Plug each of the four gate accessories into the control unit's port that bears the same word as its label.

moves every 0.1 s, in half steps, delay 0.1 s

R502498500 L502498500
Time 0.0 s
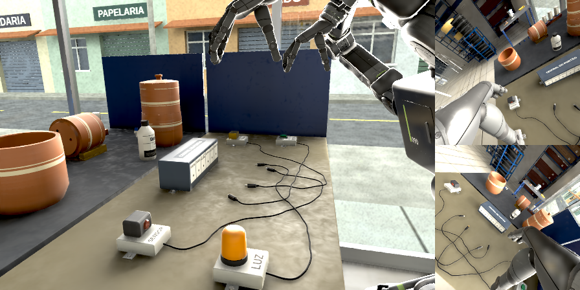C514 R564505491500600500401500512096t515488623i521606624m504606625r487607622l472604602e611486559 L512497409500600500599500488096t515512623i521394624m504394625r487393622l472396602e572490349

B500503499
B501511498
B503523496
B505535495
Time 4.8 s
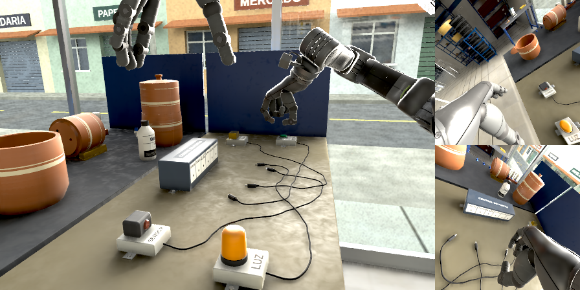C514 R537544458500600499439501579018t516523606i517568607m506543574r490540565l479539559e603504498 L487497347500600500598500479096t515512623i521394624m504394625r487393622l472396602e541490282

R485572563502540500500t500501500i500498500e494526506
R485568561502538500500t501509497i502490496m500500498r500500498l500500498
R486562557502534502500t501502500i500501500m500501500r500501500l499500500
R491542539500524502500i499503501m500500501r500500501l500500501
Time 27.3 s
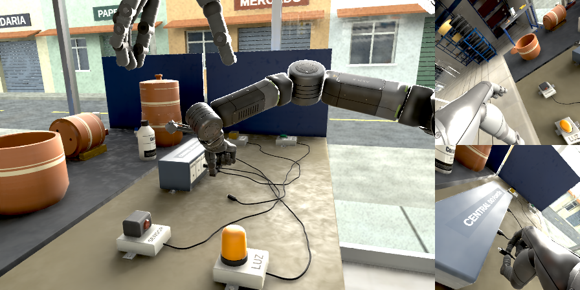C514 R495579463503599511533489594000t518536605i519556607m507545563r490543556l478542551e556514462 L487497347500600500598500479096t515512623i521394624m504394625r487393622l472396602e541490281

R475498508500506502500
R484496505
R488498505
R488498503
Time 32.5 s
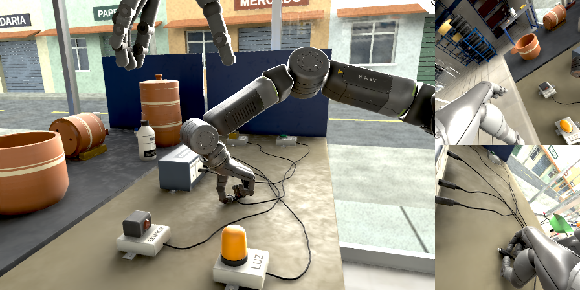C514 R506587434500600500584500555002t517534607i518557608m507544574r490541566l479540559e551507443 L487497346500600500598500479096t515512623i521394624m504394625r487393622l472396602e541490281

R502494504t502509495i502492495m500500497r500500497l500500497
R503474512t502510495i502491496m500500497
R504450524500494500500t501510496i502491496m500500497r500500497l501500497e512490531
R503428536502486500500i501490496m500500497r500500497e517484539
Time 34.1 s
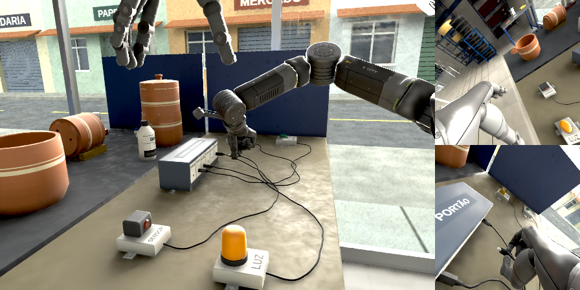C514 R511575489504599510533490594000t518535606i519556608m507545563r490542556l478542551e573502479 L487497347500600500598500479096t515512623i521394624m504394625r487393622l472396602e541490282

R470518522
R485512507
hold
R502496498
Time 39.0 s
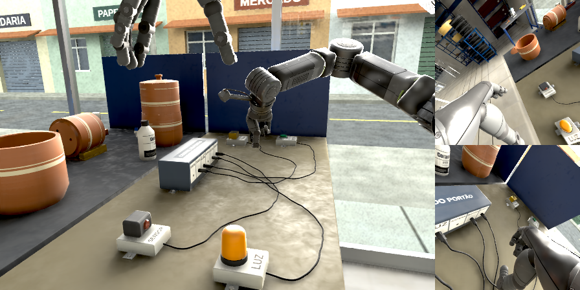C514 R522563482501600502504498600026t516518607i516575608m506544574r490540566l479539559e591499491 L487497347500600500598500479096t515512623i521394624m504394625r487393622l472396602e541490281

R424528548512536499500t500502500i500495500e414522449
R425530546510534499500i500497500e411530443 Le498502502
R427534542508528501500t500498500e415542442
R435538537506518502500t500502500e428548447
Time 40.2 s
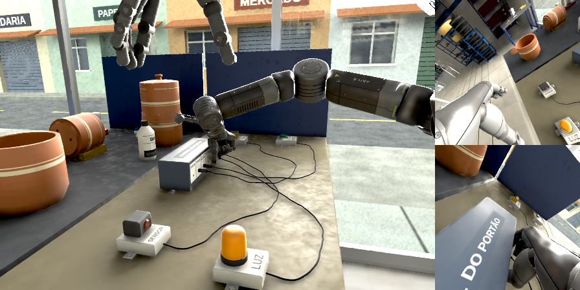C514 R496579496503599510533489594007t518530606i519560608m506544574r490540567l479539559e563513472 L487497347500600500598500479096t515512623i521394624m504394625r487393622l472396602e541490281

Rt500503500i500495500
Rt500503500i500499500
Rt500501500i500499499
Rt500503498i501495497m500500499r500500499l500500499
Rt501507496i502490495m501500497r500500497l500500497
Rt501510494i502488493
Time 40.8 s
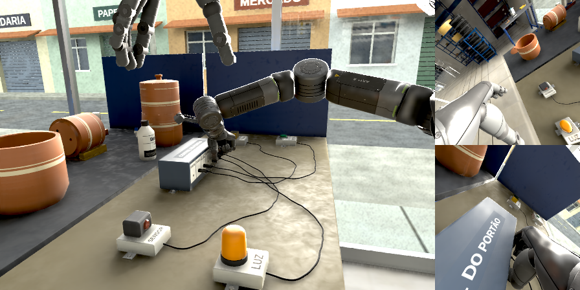C514 R496579496503599510533489594002t517533607i518558608m506544574r490540566l479539559e563513472 L487497347500600500598500479096t515512623i521394624m504394625r487393622l472396602e541490281

R504496498t501509495m500500497r500500497l501501497
R504496498t501510495i502489494m500500497r500500497l501501498
R506496498m500500497l501501498
Rm500500497r500500497l500500498
Rm500500497l500500498
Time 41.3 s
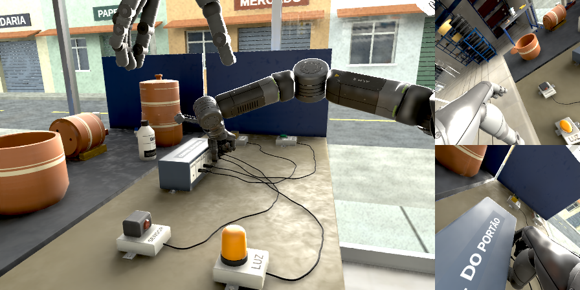C514 R496579496503599510533489594000t518535606i521556608m507544568r490540561l479540555e563513473 L487497347500600500598500479096t515512623i521394624m504394625r487393622l472396602e541490281

Rm500500497r500501497l500500498
hold
Rm500501498r500501498l500501498
hold
hold
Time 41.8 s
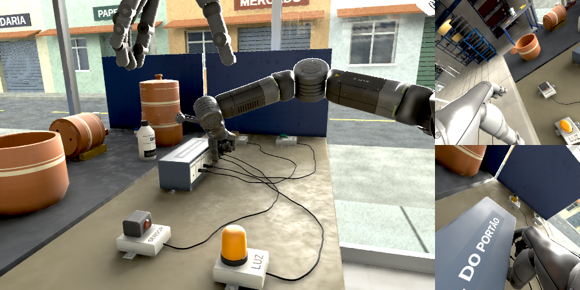C514 R496579496503599510533489594000t519535606i522555608m507545564r490541557l478541551e563513473 L487497347500600500598500479096t515512623i521394624m504394625r487393622l472396602e541490281

R504498498t501510495m500501499r499501499
R506498496
hold
Rr500502499
hold
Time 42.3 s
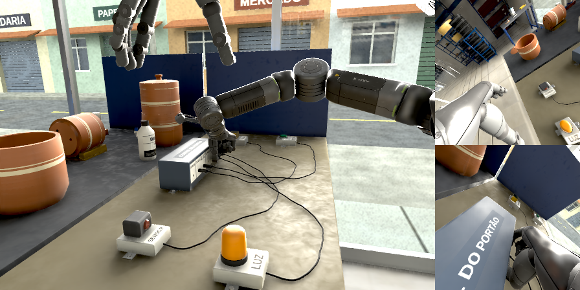C514 R497579496503599510533489594001t520535606i522556608m507546563r490542556l478542551e563513473 L487497347500600500598500479096t515512623i521394624m504394625r487393622l472396602e541490281

hold
R500496500t501516492i500483489m500499500r500500501
R494496502t501521487i501479484
R488496503t502521487
R486498503t503522486i504479484r500500499
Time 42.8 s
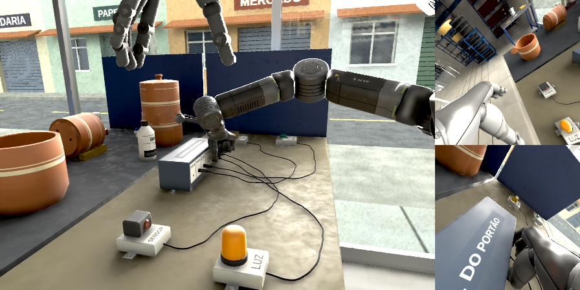C514 R496579496504599510533490594000t518535606i520555608m507545563r490543556l478542551e563513473 L487497347500600500598500479096t515512623i521394624m504394625r487393622l472396602e541490281

R488498503
R490498503
hold
hold
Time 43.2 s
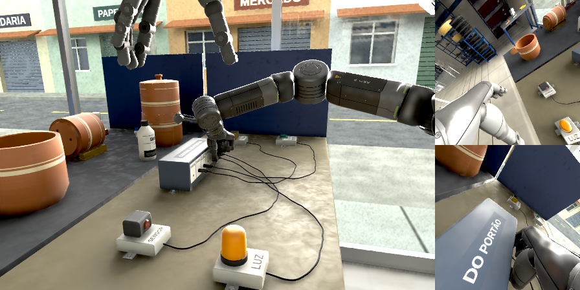C514 R495579497504599510534489594000t516536605i519555608m507545563r490543556l478541551e562515471 L487497347500600500598500479096t515512623i521394624m504394625r487393622l472396602e541490282

hold
R500498500t503511494i502488493
R506498500t501500500i500499500
R506498500t500499500i499500500
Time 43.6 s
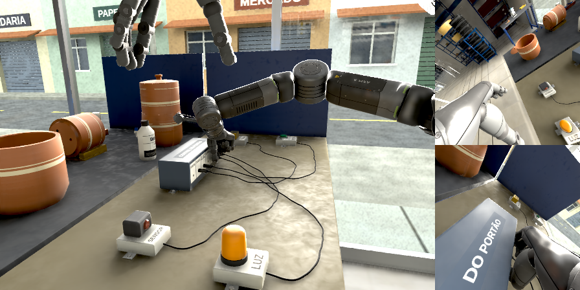C514 R495579496503599510533489594000t516535606i520555608m507545563r490543556l478541551e562514472 L487497347500600500598500479096t515512623i521394624m504394625r487393622l472396602e541490282

R504498500t499498500i498501500
R508498497t500498500i500501499
R514496497t500497500i500502499
R522488494t500491501i499510499m500499504r500499504l500500502
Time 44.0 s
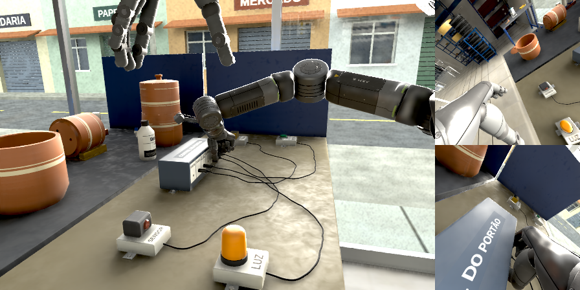C514 R496579496503599510533489594003t516533606i518558609m507545563r490543556l478541551e563514473 L486497347500600500598500479096t515512623i521394624m504394625r487393622l472396602e541490281

R529476492500498500500t501492502i499511499m500498507l500499503
R545466482498492500500t501497500i499506499m500499508r500498507l501498506
R558458475496484500500t501500500i499502500m500500506e553454538
R571454464492476501500t500495499i499506500m500501504r500501503l500500503
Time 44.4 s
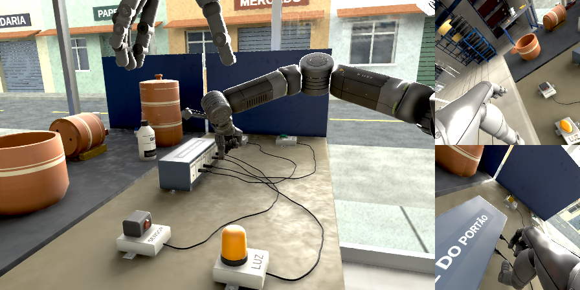C514 R503574494503600510529490595014t517526607i517568607m507543570r490541562l479540556e568509477 L487497347500600500598500479096t515512623i521394624m504394625r487393622l472396602e541490281

R577454456490470501500t499489502i499511502r500500502l500500502
R578458450490466501500t498489503i498511503m500500502r500500502l500500502
R574460450490466499500t499492502r500499502
R567464455492472499500e564482529
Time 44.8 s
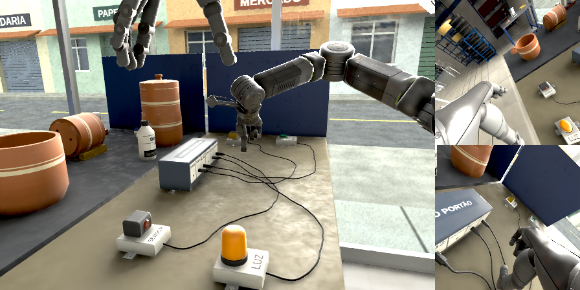C514 R516567486500600505512495599029t516517608i516578609m507544573r490541565l479540558e584501488 L487497347500600500598500479096t515512623i521394624m504394625r487393622l472396602e541490281

R553472462492478499500t500499500e548486518
R530482478496486500500
R511490491
hold
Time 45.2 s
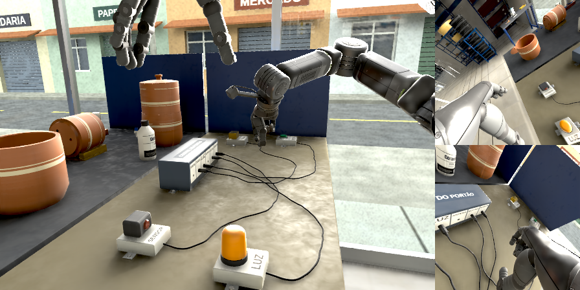C514 R527561479499600500495500600033t515513609i515580611m507543574r490541566l479540559e595498493 L487497347500600500598500479096t515512623i521394624m504394625r487393622l472396602e541490281

hold
hold
hold
hold
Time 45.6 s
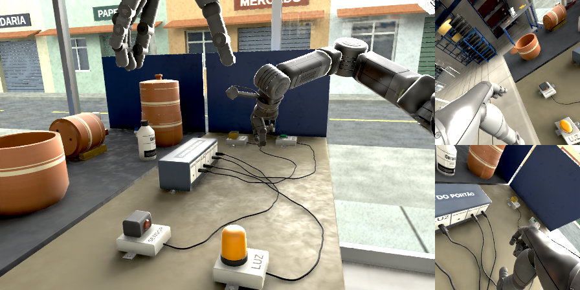C514 R527561479500600500495500600033t515514609i515580611m507543574r490541566l479540559e595498493 L487497347500600500598500479096t515512623i521394624m504394625r487393622l472396602e541490281

hold
hold
hold
hold
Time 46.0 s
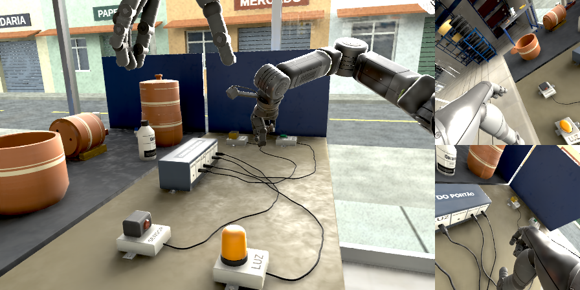C514 R527561479500600500495500600033t515514609i515580611m507543574r490541566l479540559e595498493 L487497347500600500598500479096t515512623i521394624m504394625r487393622l472396602e541490281

hold
hold
hold
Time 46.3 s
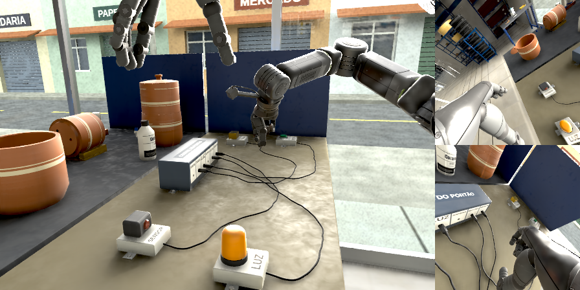C514 R527561479500600500495500600033t515514609i515580611m507543574r490541566l479540559e595498493 L487497347500600500598500479096t515512623i521394624m504394625r487393622l472396602e541490281

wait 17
R502498498
done
